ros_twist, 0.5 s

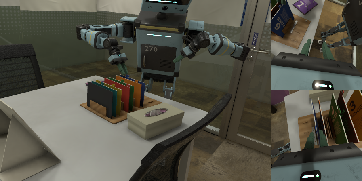R 490 -139 177, 34 59 -73, 87 -49 0, 18. L 349 155 262, -23 -67 -71, -94 33 -1, 39. Base. Camera 1844 225 576, -92 -20 -34, -23 97 7

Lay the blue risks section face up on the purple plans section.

right_twist: {linear: {x: 0.028, y: 0.050, z: -0.066}, angular: {x: 0.00, y: 0.00, z: 0.00}}
right_gripper: {position: 0.018}
left_twist: {linear: {x: 0.000, y: 0.000, z: 0.000}, angular: {x: 0.00, y: 0.00, z: 0.00}}
left_gripper: {position: 0.039}
cmd_vel: {linear: {x: 0.000, y: 0.000}, angular: {z: 0.000}}
